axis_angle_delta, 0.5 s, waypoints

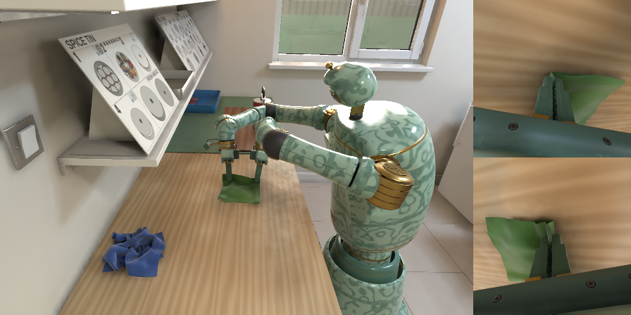R 563 -125 29, -9 29 -95, 1 -96 -29, 3. L 450 -126 26, 13 28 -95, -1 96 29, 2. Base. Camera 513 913 676, 2 -88 -47, -100 -3 2

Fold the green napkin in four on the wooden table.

right position: 0.1 0.0 0.0; gripper: 1.0
left position: 0.0 0.0 0.1; gripper: 1.7
base: 0.0 0.0 0.0
